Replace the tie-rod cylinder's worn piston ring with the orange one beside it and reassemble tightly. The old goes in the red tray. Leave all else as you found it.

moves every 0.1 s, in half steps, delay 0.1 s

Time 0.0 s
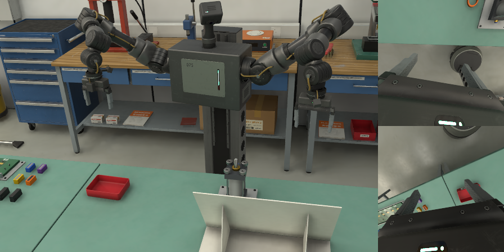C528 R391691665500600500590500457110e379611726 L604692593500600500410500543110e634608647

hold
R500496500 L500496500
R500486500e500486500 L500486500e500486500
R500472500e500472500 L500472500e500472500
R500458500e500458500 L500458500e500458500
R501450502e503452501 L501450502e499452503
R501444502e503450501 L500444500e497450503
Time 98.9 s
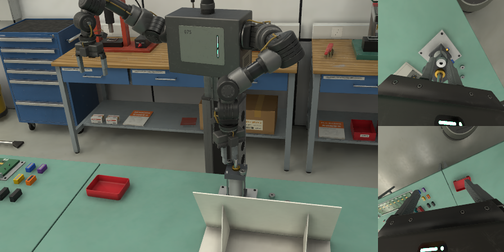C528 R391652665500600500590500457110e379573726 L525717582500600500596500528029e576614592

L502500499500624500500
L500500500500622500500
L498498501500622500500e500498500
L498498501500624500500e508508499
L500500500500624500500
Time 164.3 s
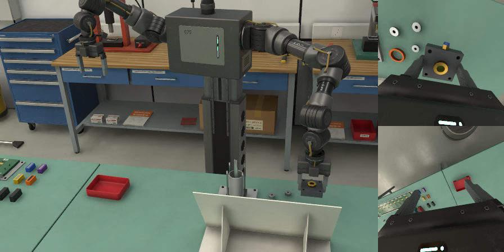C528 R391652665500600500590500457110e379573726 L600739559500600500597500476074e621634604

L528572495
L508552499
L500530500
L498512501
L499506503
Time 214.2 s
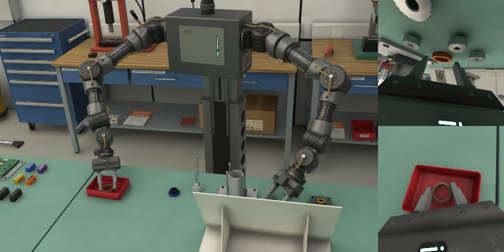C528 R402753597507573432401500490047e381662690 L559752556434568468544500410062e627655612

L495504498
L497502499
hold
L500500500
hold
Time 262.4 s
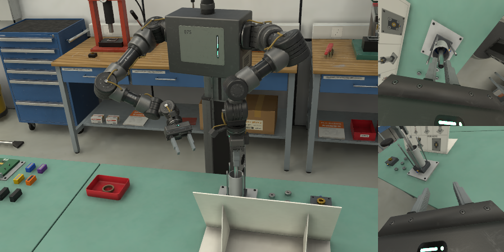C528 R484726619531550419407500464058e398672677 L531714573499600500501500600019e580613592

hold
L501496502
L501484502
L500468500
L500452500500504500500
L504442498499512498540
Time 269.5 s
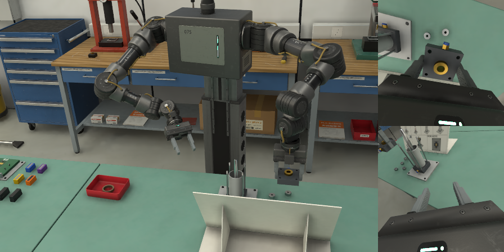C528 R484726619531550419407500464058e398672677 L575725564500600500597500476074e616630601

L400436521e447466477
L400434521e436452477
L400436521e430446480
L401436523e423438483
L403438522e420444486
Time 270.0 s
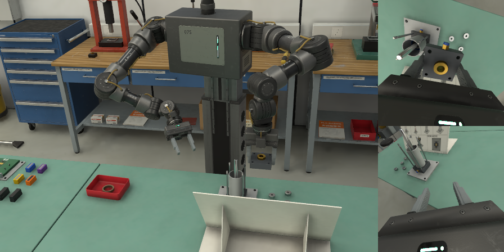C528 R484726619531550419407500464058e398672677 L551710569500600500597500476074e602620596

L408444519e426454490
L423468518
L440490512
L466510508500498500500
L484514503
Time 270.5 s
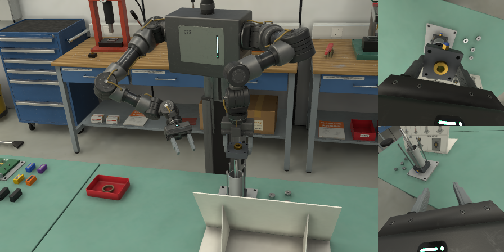C528 R484726619531550419407500464058e398672677 L533701573501600500597499476074e586611593

L496512502
hold
L501500502
hold
hold
L500508500
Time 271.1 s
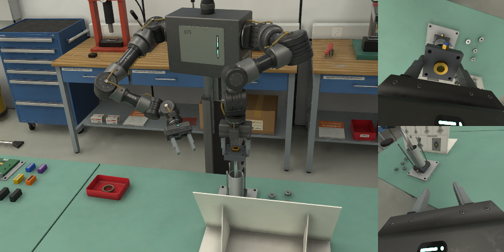C528 R484726619531550419407500464058e398672677 L531704573501600500597499476074e584613593

L500520500
L501532502
L498534501
L499536503
L498534501
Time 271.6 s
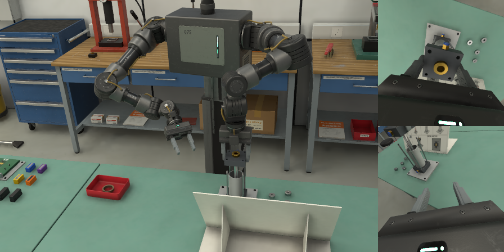C528 R484726619531550419407500464058e398672677 L531711573501600500597499476074e583617592

L501532502
L500526500
L501522502
L501518502
L501514502
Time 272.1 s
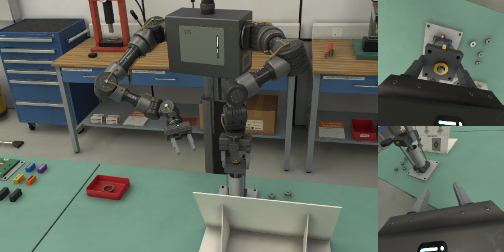C528 R484726619531550419407500464058e398672677 L530718573500600500597500476074e582622591

L500510500
L500506500
L500504500
hold
hold
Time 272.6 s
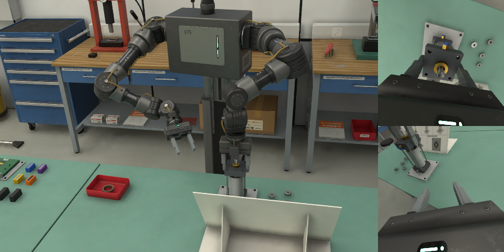C528 R484726619531550419407500464058e398672677 L531721573501600500597499476074e581624591

hold
L501504502
L501510502
L500514500
L498512501
L499508503
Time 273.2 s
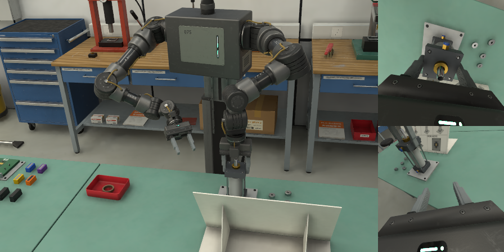C528 R484726619531550419407500464058e398672677 L531723573500600500597500476074e581625591

L501504502
hold
hold
hold
L498498501500500500510
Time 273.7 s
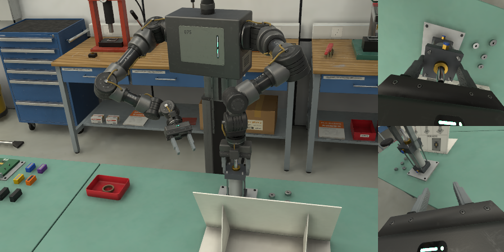C528 R484726619531550419407500464058e398672677 L531724573500600500597500476074e581626591

hold
hold
hold
L503498501
L502484499
L500464500e505470502
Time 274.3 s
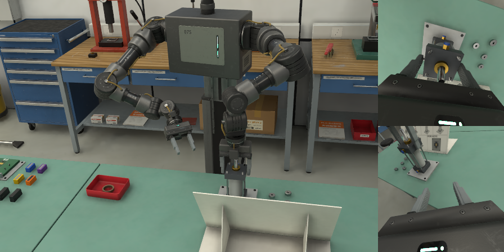C528 R484726619531550419407500464058e398672677 L530724573500600500597500476084e581626591

L501440502
L505424502500500500460
L516424502500500500460
L531438502500500500460
L554470503502500499463
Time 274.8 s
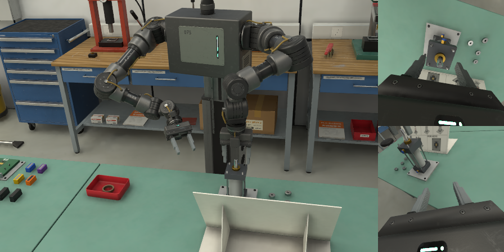C528 R484726619531550419407500464058e398672677 L532710573500600499597500476066e584617592

L571500503
L588536504
L594562506
L590582507e570542516
L580594505e554548514
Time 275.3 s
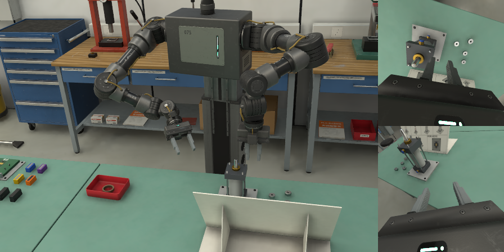C528 R484726619531550419407500464058e398672677 L549712574500600500597500476029e600618595

L565602505e539550510
L552610504
L533602501
L522592500
L509564501
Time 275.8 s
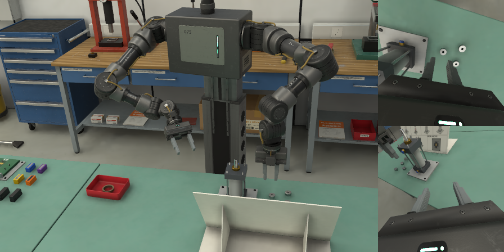C528 R484726619531550419407500464058e398672677 L564737575501600501597500476029e607631597

L503540501
L498518501
L500508500
hold
hold
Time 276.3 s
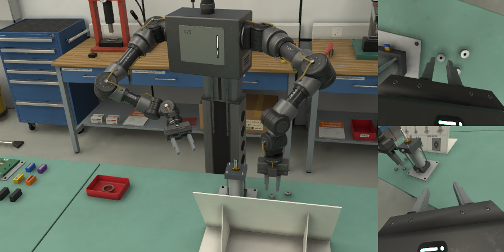C528 R484726619531550419407500464058e398672677 L565747575500600500597500476029e606638597

hold
L498508501
L500518500
L500528500
L500532500
L500528500
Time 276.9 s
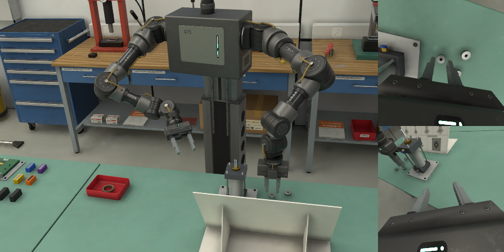C528 R484726619531550419407500464058e398672677 L565749575500600500597500476029e605640597

L500516500
L500508500498500501500
hold
L501502502
hold
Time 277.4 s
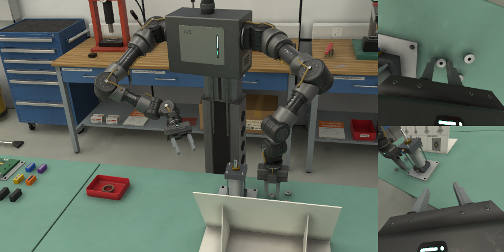C528 R484726619531550419407500464058e398672677 L565754575500600500597500476029e604642597

L500500500500500500471
hold
hold
L500500500
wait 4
L500502500
hold
hold
L500486500500458500500
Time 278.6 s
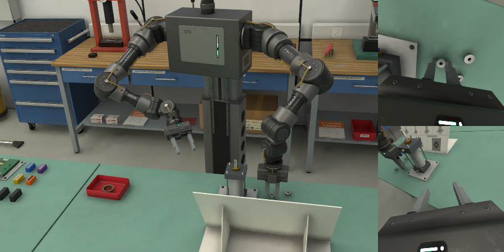C528 R484726619531550419407500464058e398672677 L565754575500600500597500476023e604642597

L500466500500416500500
L496444500500388500500
L490430502500386500500
L482424503500386500500
L476424504500386500500e504472498
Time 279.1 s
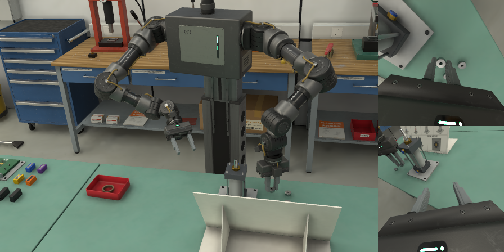C528 R484726619531550419407500464058e398672677 L564745575500600499592500539023e609641599

L469428504502386499500e493474494
L464430502502386499500e489474494
L458432505502386499500e478474490
L455434506500386500500e473460488
Re498502501 L451436508500386500500e463446485
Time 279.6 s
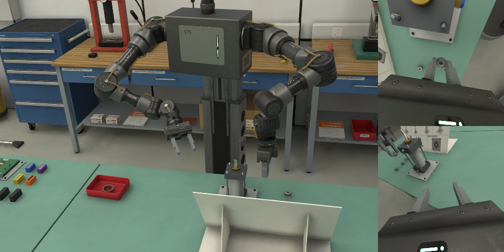C528 R484726619531550419407500464058e398671677 L557728576500600500522500598023e608634598

L451438508500386500500e461434486
L449438507500384500500e456432488
L450444506500386500500e455442491
L455460506501386502500
L458476505501388502500e466484493
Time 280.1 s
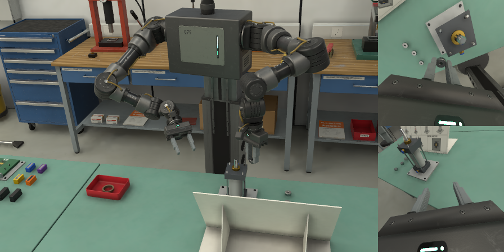C528 R484726619531550419407500464058e398672677 L545713577500600499433501574023e598620595

L474508505503408501500e471498493
L486528502500432500500e478506494
L496536502500462500500
L500528500
L500516500
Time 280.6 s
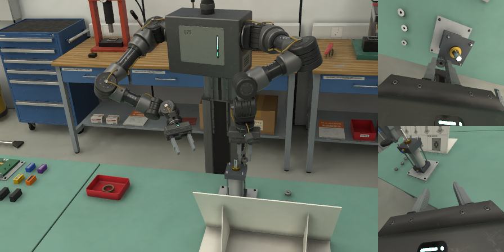C528 R484726619531550419407500464058e398672677 L539714578500600500401500515023e592620593

L500508500
L500504500
hold
hold
L500502500500546500500
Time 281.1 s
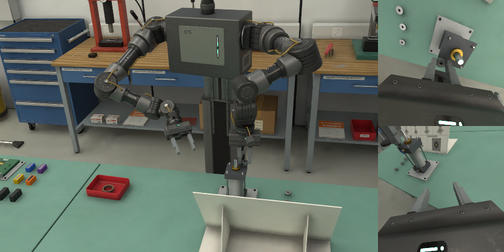C528 R484726619531550419407500464058e398672677 L539716578500600500401500514023e592621593

L500502500500592500500
L500502500500624500500e496486500
L500502500500624500500
L500502500500626500500e489478500
L500502500500624500500
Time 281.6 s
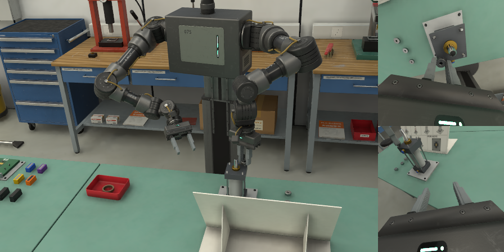C528 R484726619531550419407500464058e398672677 L539716578500600500433500574023e591619593

L500502500500626500500
L500502500500626500500
L500502500500624500500e500498500
L500502500500624500500
L500502500500624500500
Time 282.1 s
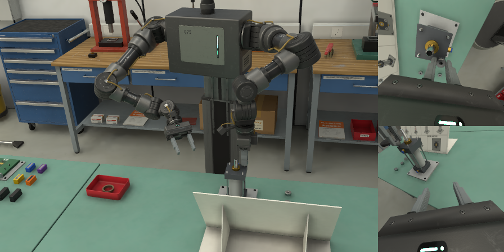C528 R484726619531550419407500464058e398672677 L539716578500600500531500595023e590616593

L500502500500624500500e500500500
L500502500500626500500
L500502500500626500500
L500502500500626500500e502504499
L500502500500624500500
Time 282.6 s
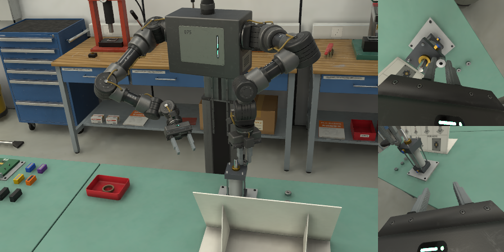C528 R484726619531550419407500464058e398672677 L539717578500600500598500522023e589615593

L500502500500624500500
L500502500500624500500e500502500
L500502500500626500500
L500502500500626500500
L500502500500624500500e502508499
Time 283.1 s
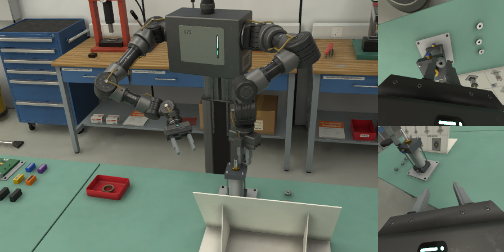C528 R484726619531550419407500464058e398672677 L539717578500600500568500427023e590616593

L500502500500624500500
L500502500500626500500
L500502500500626500500e500502500
L500502500500624500500
L500502500500616500500
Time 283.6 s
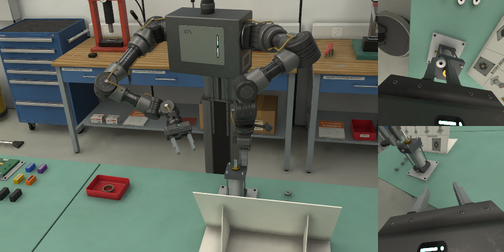C528 R484726619531550419407500464058e398672677 L539717578500600500471500404023e590616593

L500502500500578500500
hold
hold
L500502500500500500500
hold
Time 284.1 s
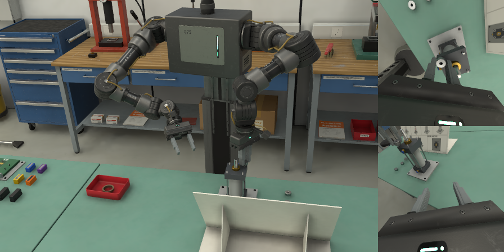C528 R484726619531550419407500464058e398672677 L539717578500600500424500435023e590615593

hold
L500502500500498500510
L500502500500498500506
hold
hold
hold
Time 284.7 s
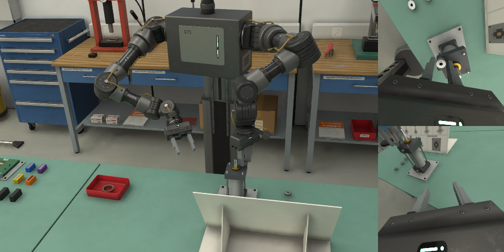C528 R484726619531550419407500464058e398672677 L539717578500600500425500434029e590615593

hold
L500498500500476500500
L500498500500432500500
L500498500500396500500
L500500500500380500500
L500500500500376500500
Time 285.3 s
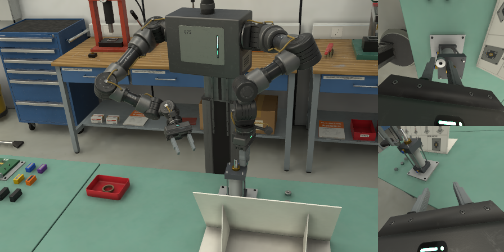C528 R484726619531550419407500464058e398672677 L539717578500600500454500411029e590617593

L500500500500376500500
L501500502500376500500e504510500
L500500500500378500500
L500500500500378500500
L500500500500376500500
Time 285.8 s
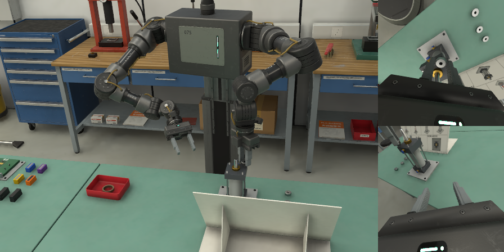C528 R484726619531550419407500464058e398672677 L539717578500600500561500421029e592621593

L501500502500376500500
L500500500500376500500e506510499
L500500500500376500500e496494500
L498500501500378500500
L498498501500378500500
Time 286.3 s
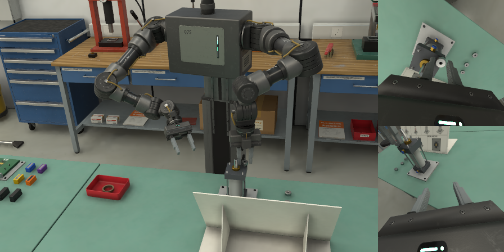C528 R484726619531550419407500464058e398672677 L539717578500600500599500512029e593624593

L501500502500376500500e504502500
L502500499500376500500e496488500
L500500500500378500500
L498498501500378500500
L499500503500376500500e500500500
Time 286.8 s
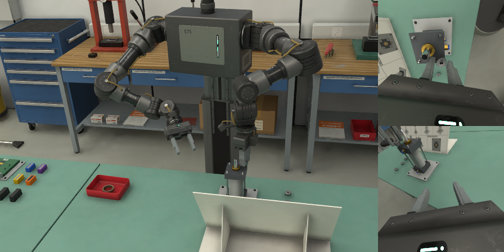C528 R484726619531550419407500464058e398671677 L539717578500600500541500591029e593623593

L500500500500376500500
L500500500500376500500e500498500
L500500500500376500500
L500498500500378500500e500492500
L500500500500400500500
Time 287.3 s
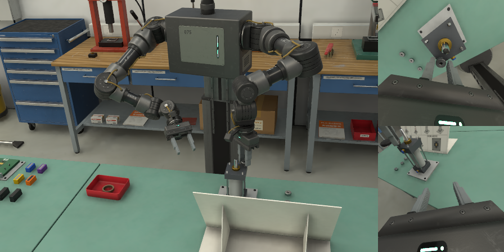C528 R484726619531550419407500464058e398672677 L539717578500600500442500582029e593624593

L500500500500446500500
hold
L500500500500498500500
L500500500500500500471
hold
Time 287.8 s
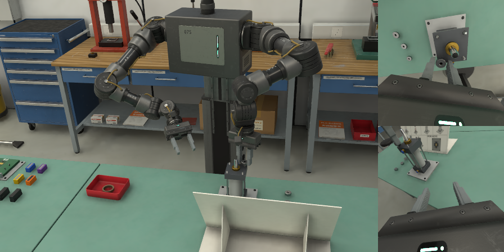C528 R484726619531550419407500464058e398672677 L539717578500600500418500557029e593624593

hold
hold
L500498500500524500500
L500498500500568500500e500486500
L500498500500606500500
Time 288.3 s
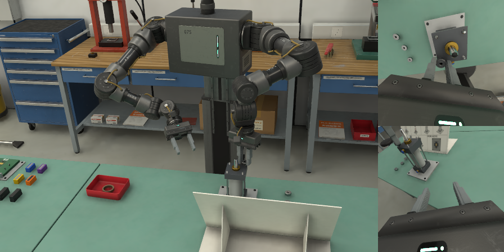C528 R484726619531550419407500464058e398672677 L539717578500600500424500565023e593624593

L500498500500622500500
L500498500500624500500e494482501
L500498500500624500500
L500498500500622500500
L502498499500624500500e492480501
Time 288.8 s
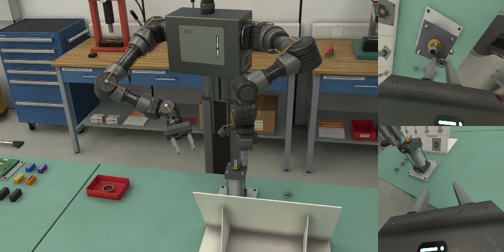C528 R484726619531550419407500464058e398672677 L539717578500600500514500599023e591620593

L502498499500622500500
L502498499500622500500
L502498499500624500500
L502498499500624500500e496498500
L499498498499622498500
